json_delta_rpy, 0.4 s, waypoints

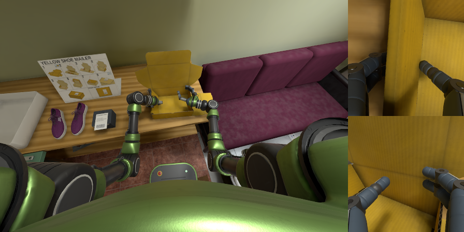R 663 -111 105, 87 50 -2, 50 -87 4, 52, tips 0 -35 145, 12 34 146, -12 34 147. L 607 101 30, 38 -4 -92, 3 -100 5, 39, tips 0 29 145, 12 -27 146, -12 -27 147. Base. Camera 120 -5 775, 45 -4 -89, -8 -100 0

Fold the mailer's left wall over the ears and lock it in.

{"right": {"position": {"x": -1.2, "y": 0.7, "z": -9.6}, "rotation": {"roll": 1.9, "pitch": 0.4, "yaw": 0.5}, "grip": 0.42, "thumb": {"thumb_x": 0.0, "thumb_y": 0.0, "thumb_z": -0.1}, "index": {"index_x": 0.0, "index_y": -0.1, "index_z": 0.4}, "middle": {"middle_x": 0.0, "middle_y": 0.0, "middle_z": -1.0}}, "left": {"position": {"x": 0.9, "y": 0.9, "z": -3.7}, "rotation": {"roll": 0.8, "pitch": -0.2, "yaw": 0.5}, "grip": 0.13, "thumb": {"thumb_x": 0.0, "thumb_y": -5.9, "thumb_z": -1.2}, "index": {"index_x": 0.0, "index_y": 6.6, "index_z": -1.5}, "middle": {"middle_x": 0.0, "middle_y": 5.7, "middle_z": -1.8}}, "base": {"forward": 0.0, "left": 0.1, "turn_left": 0.0}}
